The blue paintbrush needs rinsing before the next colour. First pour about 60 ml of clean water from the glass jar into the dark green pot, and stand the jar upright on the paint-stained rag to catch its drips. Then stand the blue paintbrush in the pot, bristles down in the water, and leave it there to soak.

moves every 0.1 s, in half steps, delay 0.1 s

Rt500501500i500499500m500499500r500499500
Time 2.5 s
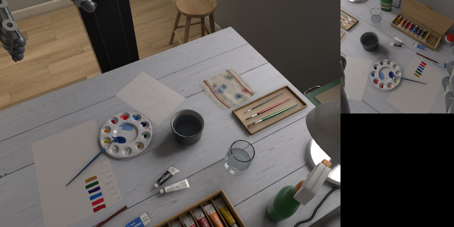C556 R436573356562564454446491416152t500408676i530590678m500590678r470590678e427468458

R508502497501498501500t500509500i500491500m500491500r500491500
R523508492507496504500t500512500i500488500m500488500r500488500
R545518483513494507500t500511499i500489499m500489499r500489499
R568528475518492513500t500508499i500490499m500490499r500490499
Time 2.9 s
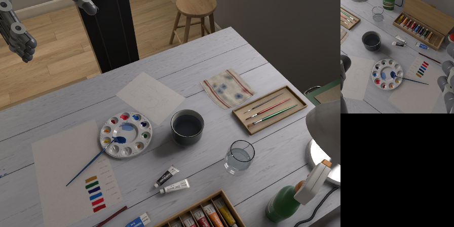C556 R439575354561567457448493415140t500417677i530580679m500580679r470580679e427468457

R591536469523492517500t500507500i500489500m500489500r500489500
R610544464523494520500t500507500i500489500m500489500r500489500
R619550461520496523500t500507500i500495500m500495500r500495500
R619552461517500523500t500507499i500496500m500496500r500496500
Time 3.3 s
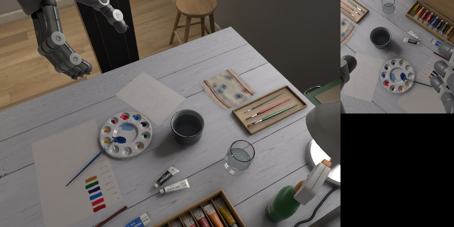C556 R460584347554580473453502412119t500425676i530568678m500568678r470568678e428470447

R620556462514504520500t500499500
R619560464510506518500t500506501i500493500m500493500r500493500
R618562465506510517500t500503500i500499500m500499500r500499500
R615564465503512514500t500508500i500497500m500497500r500497500
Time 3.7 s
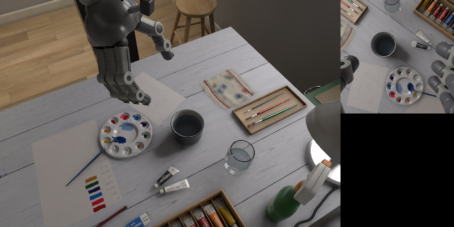C556 R486597339541589481451504413111t500429677i530563678m500563678r470563678e436476431

R613566467503514511500t500502499i500503500m500503500r500503500
R612570468501518510500i500502500m500502500r500502500
R610574469499520507500
R608574469496520504500
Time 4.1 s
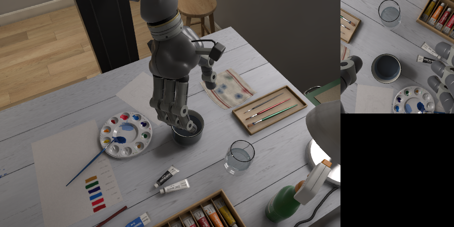C556 R511612331531593480441503419108t500433676i530565678m500565678r470565678e454486418

R596568472496518501500
R581558476494516500500
R558542482494512497500
R535526487496508499500
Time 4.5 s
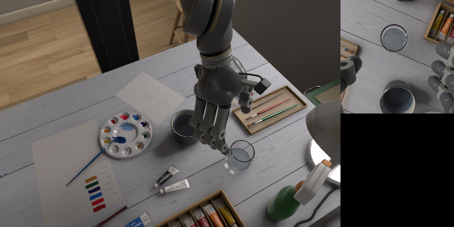C556 R531626326527593475431501427109t500433676i530565678m500565678r470565678e474499412

R514514492497506500500
R506506497
hold
R497498500499500499500
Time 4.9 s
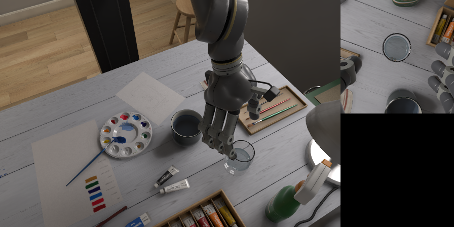C556 R534629324527593473429500430109t500433676i530565678m500565678r470565678e479503411

hold
Rt500502500i500499500m500499500r500499500
R503510497t500506500i500495500m500495500r500495500
R506524494
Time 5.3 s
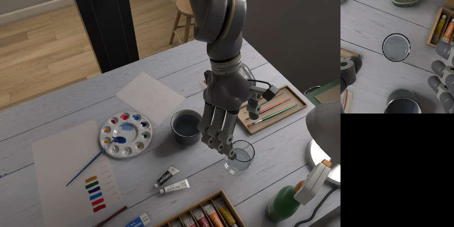C556 R534629324527592472429500430108t500433676i530565678m500565678r470565678e479503411

R511542492i500495500m500495500r500495500
R516556487i500495500m500495500r500495500
R516562487i500495500m500495500r500495500
R511560492t500502500i500495500m500495500r500495500
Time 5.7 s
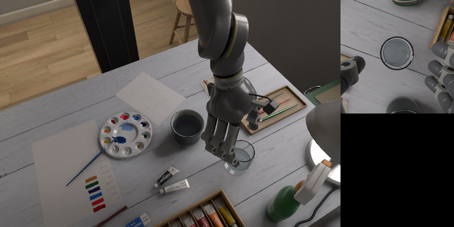C556 R537639322527592473429500430097t500438676i530559678m500559678r470558678e481509407

R509558492t500503500i500495500m500495500r500495500
R507558490t500504500i500495500m500495500r500495500
R506550492t500504500i500495500m500495500r500495500
R506540494t500504500i500495500m500495500r500495500
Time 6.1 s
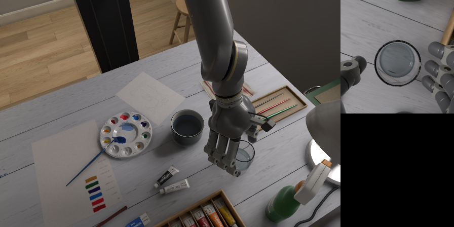C556 R539652320527592473429500430089t500440676i530553678m500553678r470553678e484519402

R503522497t500504500i500495500m500495500r500495500
R501510499t500504500i500495500m500495500r500495500
Rt500505500i500495500m500495500r500495500
Rt500505500i500495500m500495500r500495500
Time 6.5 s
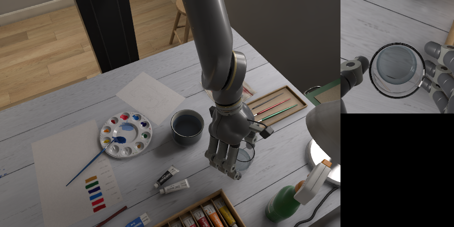C556 R540656319527592473429500430080t500444676i530547678m500547678r470547678e485524400

Rt500505500i500495500m500495500r500495500
Rt500505500i500495500m500495500r500495500
Rt500505500i500495500m500499500r500495500
Rt500505500i500495500m500501500r500495500
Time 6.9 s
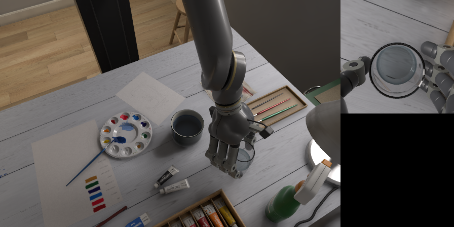C556 R539656319527592472429500430070t500450676i530542678m500543678r470542678e485524400

Rt500505500i500495500m500501500r500495500
Rt500505500i500495500r500495500
Rt500500501i500495500r500495500
Rt500499500i500495500r500495500
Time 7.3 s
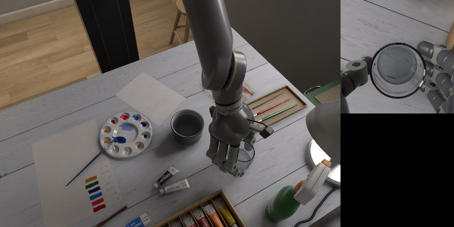C556 R540656319527592473429500430068t500454676i530536678m500545678r470536678e485524400

Ri500495500r500495500
Ri500495500r500500499
Rt500506499i500498499m500497499r500498499
Rt500514498i500496499m500494499r500495499
Rt500521496i500493498m500490499r500491498
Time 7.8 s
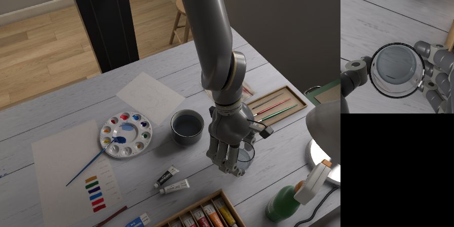C556 R539656319527592472429500430067t500453676i530533678m500544678r470534678e485524400

Ri500491498r500490498
Rt500519497i500489498m500489499r500488498
hold
R499498501
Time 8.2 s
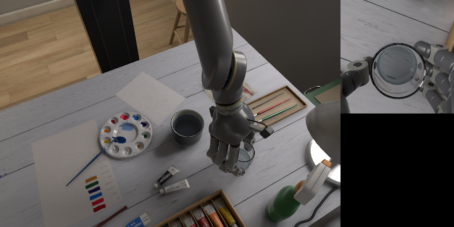C556 R540656319527592472429500430064t500455676i530532678m500543678r470534678e485524400

R499488501t500519496
R500470500
R500446500
R497426503
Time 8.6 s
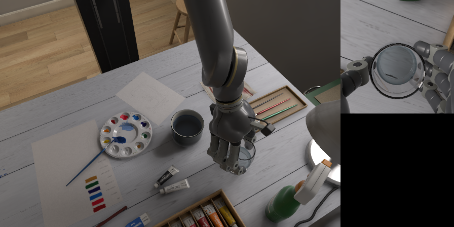C556 R540652319527592472429500430064t500455676i530532678m500543678r470533678e485522401

R483422508501492501500
R460430517503484506500
R438452525504476510500
R426472534504470510500
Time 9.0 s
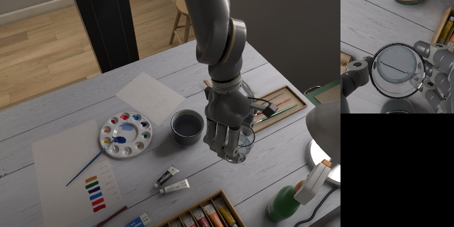C556 R534637322527593475435499424064t500455676i530532678m500543678r470533678e480511405

R419486538506466511500
R416490538506466511500
R416492538506466511500
R418494539507464513500
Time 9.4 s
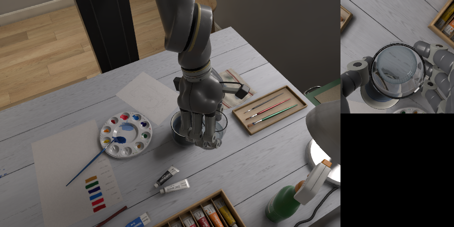C556 R517634331524596484456496410064t500455676i530532678m500543678r470533678e468502406

R418494539507464513500
R418494539507466513500
R422492538507468510500
R428494535507470510500
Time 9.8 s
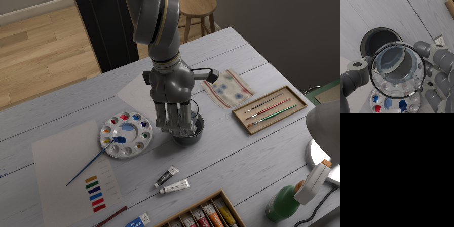C556 R499633339518598494481497402064t500455676i530532678m500543678r470533678e458496407

R440494528506474509500
R459496521504482507500
R476498513503490506500
R490500504
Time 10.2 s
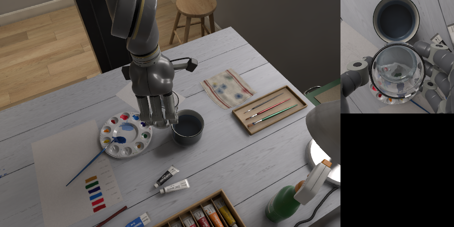C556 R487632345514599499498499400064t500455676i530532678m500543678r470533678e452492409

hold
R500498500
hold
R501498501500500506500
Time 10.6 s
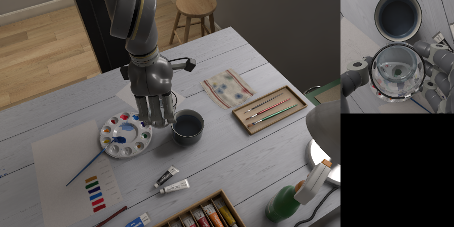C556 R487632345513599500498500400064t500455676i530532678m500543678r470533678e452492409

R501498501501500516500
R506502503500500525500
R507506501500500534500
R508512500500500540500
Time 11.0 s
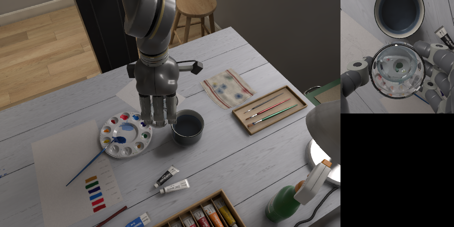C556 R487633345503600500498500400064t500455676i530532678m500543678r470533678e459494410

R510520499500500540500
R510526499500500540500
R508528500498498541500
R508528500498498541500
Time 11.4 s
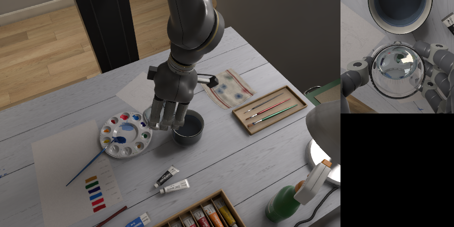C556 R488638345471596501498501400064t500455676i530532678m500543678r470533678e478503411

R508524500500500540500
R507516501500500540500
R506508500500498540500
R507504501500500540500
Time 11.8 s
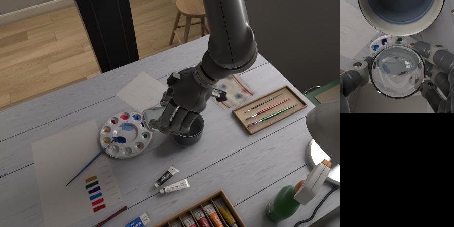C556 R489642345444583501498500400064t500455676i530532678m500543678r470533678e494518412

R508502500500500540500
R506502500500500531500
R503500500500498517500
R500498500500498508500
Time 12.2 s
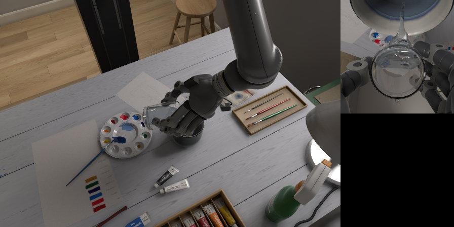C556 R490643345426567501498500400064t500455676i530532678m500543678r470533678e505534413

R500498500499500507500
R501500501500500508500
R503500500501500507500
R503498500500500506500
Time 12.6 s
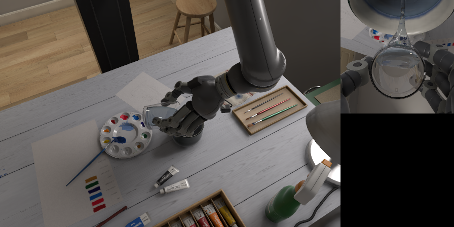C556 R491642345422563501499500400064t500455676i530532678m500543678r470533678e507538414

R500500500499500507500
R503498500499500507500
R501498501501500507500
R500498500501500507500
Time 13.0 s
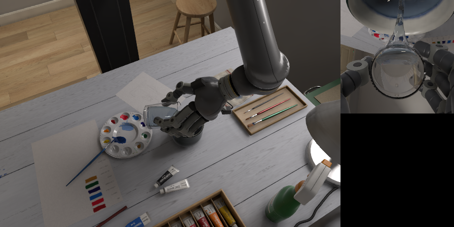C556 R491642345420560501499500400064t500455676i530532678m500543678r470533678e509542414

R500500500500500506500
R499500501500500494500
R494498500500500477500
R489494500500500466500
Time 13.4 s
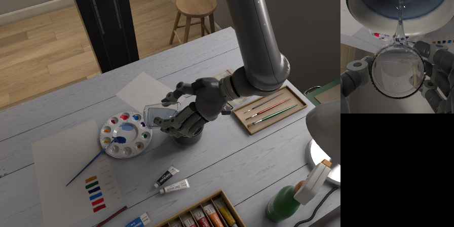C556 R491643345420560501499500400064t500455676i530532678m500543678r470533678e509543414

R490494501499500462500
R494496500499500459500
R494494500500500460500
R492488500500500460500
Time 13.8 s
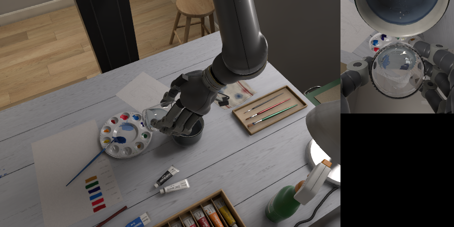C556 R489643345441581500499500400064t500455676i530532678m500543678r470533678e500524413

R493480501500500460500
R493472501500502460500
R492468500500500460500
R490468499500500460500
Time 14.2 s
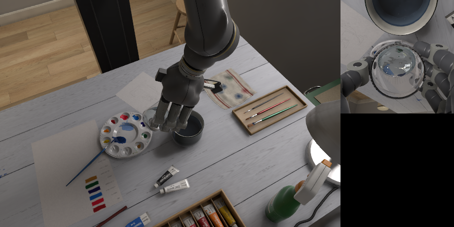C556 R489640345463593500499500400064t500455676i530532678m500543678r470533678e485508412

R492468500500500460500
R492474500500500463500
R492482500502502467500
R494490500502502473500
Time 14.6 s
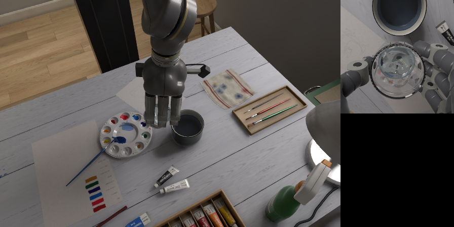C556 R487633345494600499499499400064t500455676i530532678m500543678r470533678e467496411

R497496500500500480500
R497498500501500487500
hold
hold
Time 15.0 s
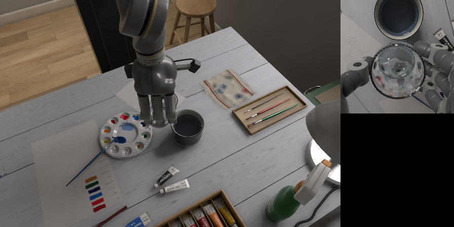C556 R487632345507600500499500400064t500455676i530532678m500543678r470533678e457493410

R500498500500500500500
hold
hold
hold
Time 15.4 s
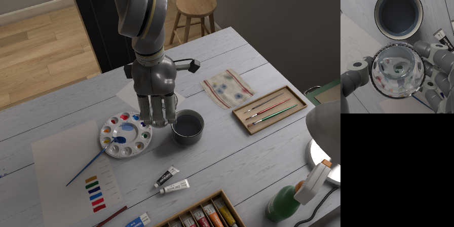C556 R487632345507600500499500400064t500455676i530532678m500543678r470533678e456493410

R513498513499504499500
R530498527499508496500
R548498543497514492500
R562498551496518490500
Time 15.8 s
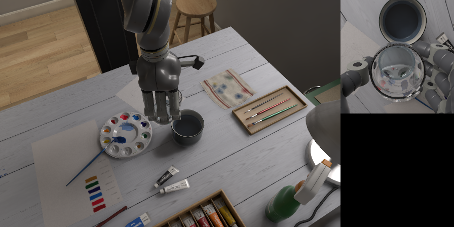C556 R491633349510600499494499400064t500455676i530532678m500543678r470533678e457492411

R572498561497520489500
R575498567497522489500
R576498568496522487500
R578498567496522487500
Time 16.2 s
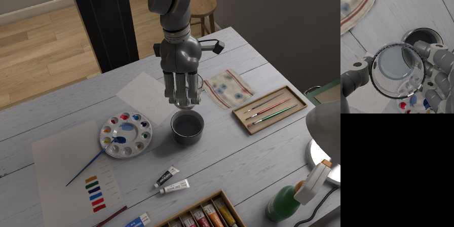C556 R505633360516599494480498402064t500455676i530532678m500543678r470533678e462488418

R578498567496522487500
R578498567497522489500
R578498567496522487500
R578498567496522487500
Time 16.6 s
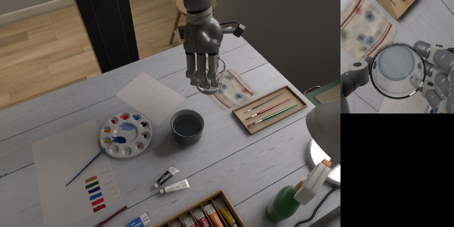C556 R525633377524596487461497408064t500455676i530532678m500543678r470533678e469486427

R570504563497520489500
R565510557497518489500
R552522547497516492500
R539534537499512493500
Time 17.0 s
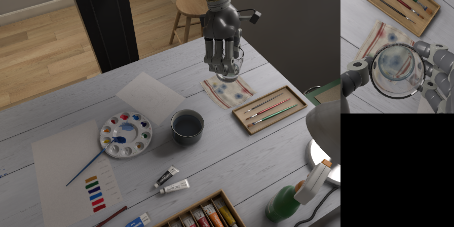C556 R540635390530593480447499415064t500455676i530532678m500543678r470533678e478486436

R525550523499506496500
R511560509
R503560503500502497500
R499554501
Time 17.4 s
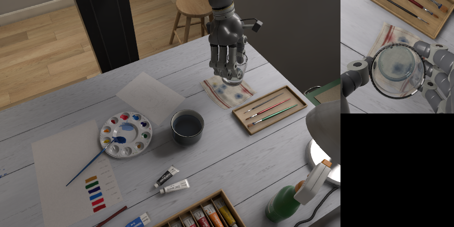C556 R545646394531593478443499418064t500455676i530532678m500543678r470533678e487492434

R497538500
R500526500500498500500
R500518500
R499516501
